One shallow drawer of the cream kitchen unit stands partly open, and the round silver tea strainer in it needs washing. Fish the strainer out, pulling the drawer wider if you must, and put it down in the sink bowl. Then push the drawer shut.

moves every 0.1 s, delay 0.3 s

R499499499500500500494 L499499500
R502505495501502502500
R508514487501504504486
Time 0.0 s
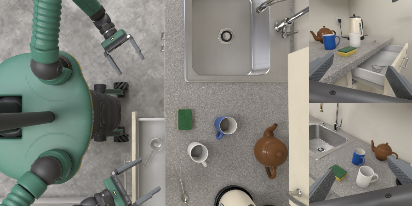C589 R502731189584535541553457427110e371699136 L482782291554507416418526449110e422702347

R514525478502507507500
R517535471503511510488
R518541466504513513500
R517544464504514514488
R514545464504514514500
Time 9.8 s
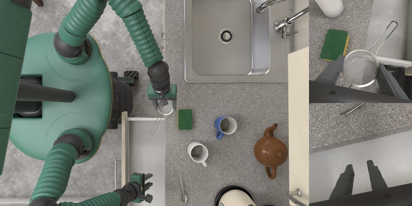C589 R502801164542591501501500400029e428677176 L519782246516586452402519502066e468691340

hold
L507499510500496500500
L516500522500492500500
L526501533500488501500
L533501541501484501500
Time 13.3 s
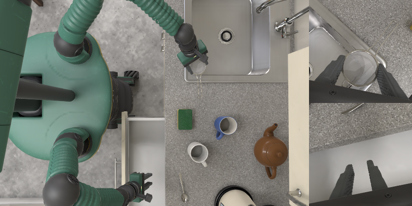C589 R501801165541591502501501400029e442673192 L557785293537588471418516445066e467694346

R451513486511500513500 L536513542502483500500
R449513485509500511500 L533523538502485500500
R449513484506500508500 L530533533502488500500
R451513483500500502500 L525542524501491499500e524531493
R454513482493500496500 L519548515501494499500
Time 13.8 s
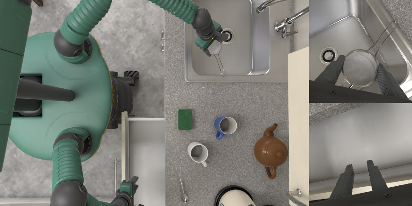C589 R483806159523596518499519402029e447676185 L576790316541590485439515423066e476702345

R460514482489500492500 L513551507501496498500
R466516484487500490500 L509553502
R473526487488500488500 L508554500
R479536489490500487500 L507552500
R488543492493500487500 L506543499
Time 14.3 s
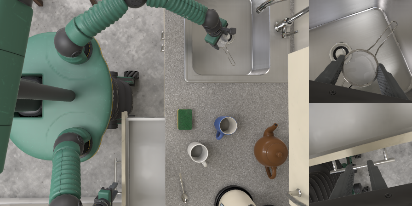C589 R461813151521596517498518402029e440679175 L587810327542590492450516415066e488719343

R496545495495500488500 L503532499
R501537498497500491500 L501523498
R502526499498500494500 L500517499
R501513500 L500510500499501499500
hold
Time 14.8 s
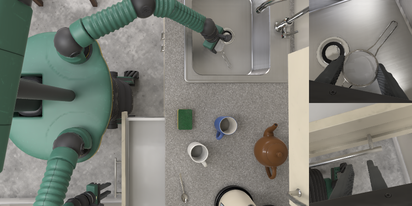C589 R450834145544590501500502400029e417695153 L591837328543590493451517414066e494737341

R500499501 L498500501500500500500
R500498501
hold
hold
hold
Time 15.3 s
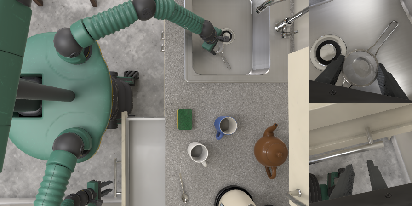C589 R451841145548588500500500400029e413704146 L592842327544589492451517414066e495741341

L499500501500500500522
hold
hold
L499498500
R500499500 L499496500
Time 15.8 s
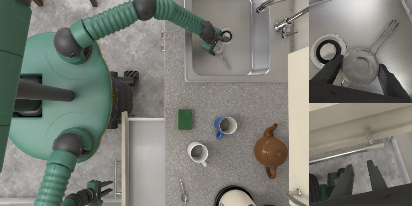C589 R451841145548588500500500400029e413703146 L591842327544589493451517414080e495741341

R508499501 L499488500
R517498502 L499477501
R524498503500499500500 L498463501
R529498502500499499500 L497452501e492466503
R540498501 L494446500e489462503
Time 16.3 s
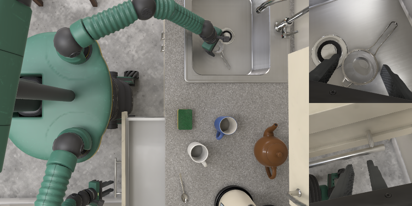C589 R454841145548588500500500400029e414704146 L591840327544589493451517414088e495739341

R552498501500500498500 L493446500e487464504
R559497501500500497500 L492447501e485466504
R561497501500500497500 L491447500e483467503
R560496501500500497500 L484448500e480466503
R560496501500500497500 L477450499e476464504
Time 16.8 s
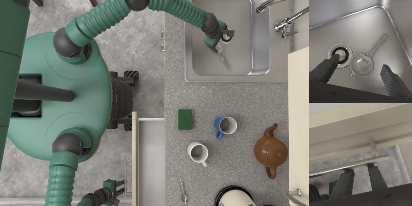C589 R473842145549587500501500400029e426705144 L589814327545589493451518414088e489722343

R558496501500500497500 L468456498499500500500e470462504
R554496501500501497500 L460464497e465461503
R543495501500501497500 L454474497499500500500e462463501
R531495501 L453482496e462467498
R521496500 L459489497499500500500
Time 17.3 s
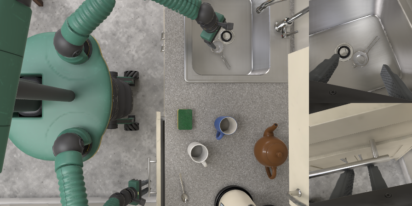C589 R504842145552585501501501400029e445708145 L578790326545589493452518414088e477702344

R517497500 L470493498
R517497500 L484497499499501500500
R516497500
R509498501 L499499501
hold
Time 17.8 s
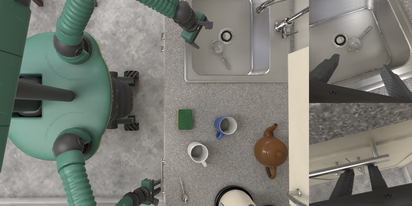C589 R518842146554584501500501400029e454711147 L559782324546588493452518414088e459686343

hold
hold
hold
L500500501
R502497501499500499505
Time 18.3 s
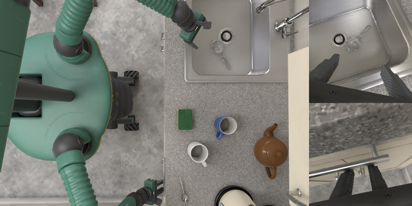C589 R520842146554584501501501400029e455711148 L558782324546588492451518415088e458686343

R493495501
R481492502500500500526
R464486501
R456480501500500502532e467479500
R461480501
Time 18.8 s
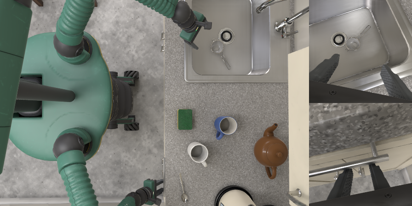C589 R519841146554584500501500400041e455711148 L558783324546588492451518415088e458686343

R473484501500500502500
R486491501
hold
hold
R499498500
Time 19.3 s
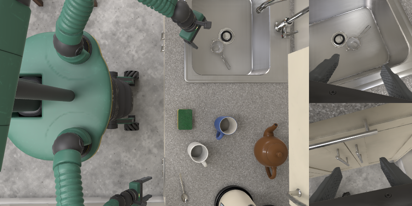C589 R502833146552585500500499400080e442701149 L558782324546588492451517414088e458686343

hold
hold
hold
hold
hold
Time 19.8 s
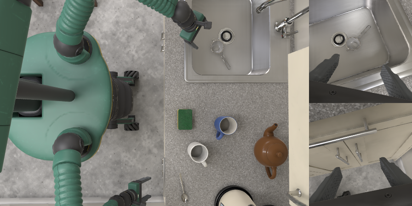C589 R501833145552586500501500400080e440700149 L558783324546588492451517414088e458686343

hold
hold
hold
hold
hold
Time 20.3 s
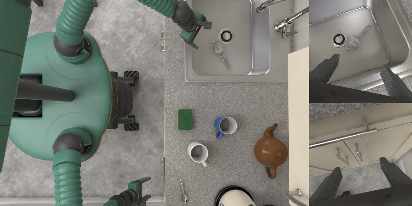C589 R501833145552586500501500400080e440700149 L558783324546588492451517414088e458686343

hold
hold
hold
hold
hold
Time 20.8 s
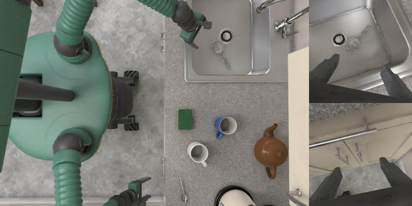C589 R501833145552586500501500400080e440700149 L558783324546588492451517414088e458686343

done
